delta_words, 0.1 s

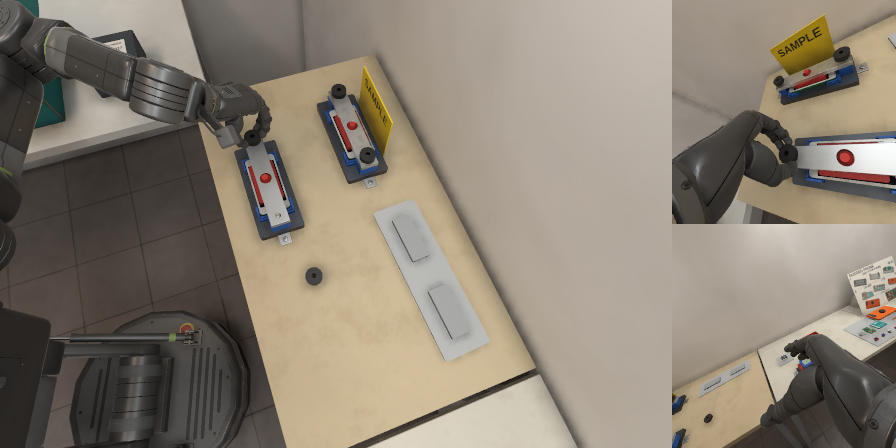R -126 361 -248, 35 60 72, 92 -7 -39, 96, tips 15 -12 123, 21 106 124, 4 106 125, -13 107 122, -28 104 102. L -143 601 418, 0 100 0, -66 0 -75, 24, tips 16 -26 124, 24 -65 125, 7 -65 125, -10 -42 56, -22 -41 51. Camera 1525, 3 93 37, 100 -3 0

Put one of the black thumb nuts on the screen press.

R right 0 L down 5 near 1 tipaway 0 close 15t501489498i499506499m500505498r499500500l501501501
